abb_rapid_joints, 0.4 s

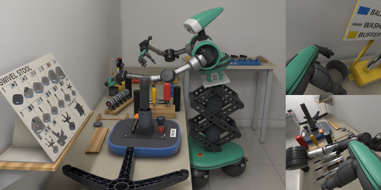R joints 77 25 -50 93 102 -70 24, 474 85 277, -59 49 -64, 64 77 0, 86, tips 15 -4 125, 24 97 126, 6 97 126, -9 40 66, -21 39 59. L joints 70 6 -26 41 64 -47 13, 760 26 91, -1 -74 -67, -100 1 0, 96, tips 15 9 124, 23 -103 125, 7 -103 125, -10 -40 66, -21 -39 60. Torso joints 163. Base. Camera 299 2280 777, 10 -94 -32, -100 -10 -2
T_ROB_R: MoveAbsJ [76.8,24.6,-50.4,93.0,102.1,-70.2,23.9], vmax, fine, tool0;
T_ROB_R: g_MoveTo 85.8;
T_ROB_R: Set_thumb [15.1,-3.8,124.7];
T_ROB_R: Set_index [24.3,96.6,125.6];
T_ROB_R: Set_middle [6.1,97.5,125.9];
T_ROB_R: Set_ring [-9.5,39.9,66.0];
T_ROB_R: Set_little [-21.0,38.7,59.3];
T_ROB_L: MoveAbsJ [69.6,5.9,-26.3,40.6,64.1,-47.4,13.2], vmax, fine, tool0;
T_ROB_L: g_MoveTo 96.0;
T_ROB_L: Set_thumb [15.3,8.9,123.9];
T_ROB_L: Set_index [23.3,-102.8,125.0];
T_ROB_L: Set_middle [6.6,-102.9,125.4];
T_ROB_L: Set_ring [-9.6,-40.1,65.6];
T_ROB_L: Set_little [-21.4,-39.0,59.6];
Set_torso [163.0];
Set_base [0.0,0.0,0.0];

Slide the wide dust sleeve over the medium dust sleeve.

T_ROB_R: MoveAbsJ [76.8,24.6,-50.4,93.0,102.2,-70.2,23.8], vmax, fine, tool0;
T_ROB_R: g_MoveTo 86.0;
T_ROB_R: Set_thumb [15.2,-4.1,124.7];
T_ROB_R: Set_index [24.2,96.7,125.6];
T_ROB_R: Set_middle [6.0,97.7,125.9];
T_ROB_R: Set_little [-20.7,38.8,59.4];
T_ROB_L: MoveAbsJ [71.7,4.3,-26.1,36.3,64.7,-46.7,11.1], vmax, fine, tool0;
T_ROB_L: Set_thumb [15.4,9.3,123.5];
T_ROB_L: Set_middle [6.6,-103.3,125.3];
T_ROB_L: Set_ring [-9.6,-39.6,65.3];
T_ROB_L: Set_little [-21.1,-39.1,59.1];
Set_base [-0.1,0.2,0.0];
